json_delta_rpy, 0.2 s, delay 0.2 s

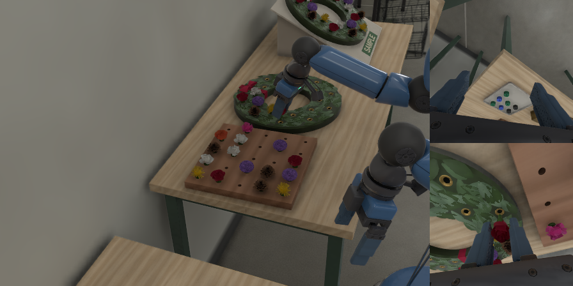R 480 -457 810, 26 -22 -94, 66 76 0, 27. L 454 137 887, 30 0 -95, 0 100 0, 94. Base. Camera 716 800 1618, -2 -81 -58, -99 8 -7

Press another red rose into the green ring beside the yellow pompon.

{"right": {"position": {"x": -0.2, "y": 0.2, "z": -4.9}, "rotation": {"roll": 0.1, "pitch": 0.1, "yaw": 0.0}, "grip": 0.15}}
